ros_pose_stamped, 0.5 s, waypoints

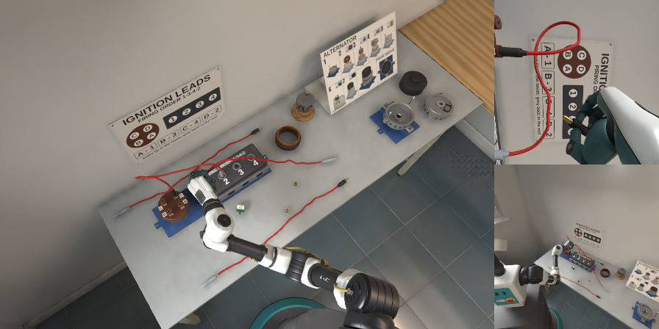R 539 -485 258, 4 -88 -47, 92 -15 37, 0, tips 18 35 105, 19 56 107, 7 45 62, -10 42 56, -22 42 51. Base. Camera 272 -46 1374, 11 -41 -90, -97 -25 -1
pose: {position: {x: 0.5387, y: -0.4848, z: 0.2579}, orientation: {x: 0.709, y: 0.481, z: -0.268, w: 0.440}}
gripper: {position: 0.0001}
thumb: {thumb_x: 0.0180, thumb_y: 0.0352, thumb_z: 0.1050}
index: {index_x: 0.0190, index_y: 0.0557, index_z: 0.1070}
middle: {middle_x: 0.0067, middle_y: 0.0450, middle_z: 0.0623}
ring: {ring_x: -0.0100, ring_y: 0.0421, ring_z: 0.0560}
little: {little_x: -0.0218, little_y: 0.0416, little_z: 0.0505}
base: {forward: 0.0000, left: 0.0000, turn_left: 0.000}

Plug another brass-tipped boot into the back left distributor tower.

pose: {position: {x: 0.6647, y: -0.4032, z: 0.2067}, orientation: {x: 0.507, y: 0.573, z: -0.389, w: 0.513}}
gripper: {position: 0.0000}
thumb: {thumb_x: 0.0199, thumb_y: 0.0502, thumb_z: 0.0970}
index: {index_x: 0.0219, index_y: 0.0407, index_z: 0.0970}
ring: {ring_x: -0.0105, ring_y: 0.0416, ring_z: 0.0567}
little: {little_x: -0.0211, little_y: 0.0409, little_z: 0.0511}
base: {forward: 0.0002, left: 0.0000, turn_left: -0.001}
